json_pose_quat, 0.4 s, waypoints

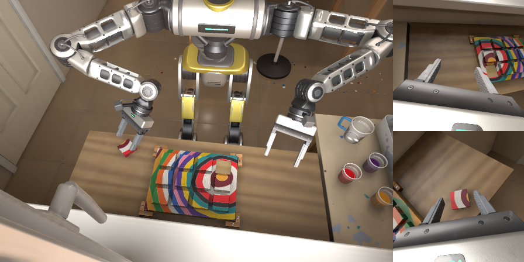R 396 -289 854, 50 -44 -75, -66 -75 0, 70. L 460 224 934, 67 -24 -70, -34 -94 0, 80. Base. Camera 842 13 1643, -54 -6 -84, -10 100 -2
{"right": {"position": [0.396, -0.289, 0.854], "rotation": [0.124, 0.875, -0.329, 0.334], "gripper": 0.070}, "left": {"position": [0.460, 0.224, 0.934], "rotation": [0.068, 0.910, -0.157, 0.378], "gripper": 0.080}, "base": [0.000, 0.000, 0.000]}

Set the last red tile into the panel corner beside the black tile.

{"right": {"position": [0.404, -0.293, 0.824]}}
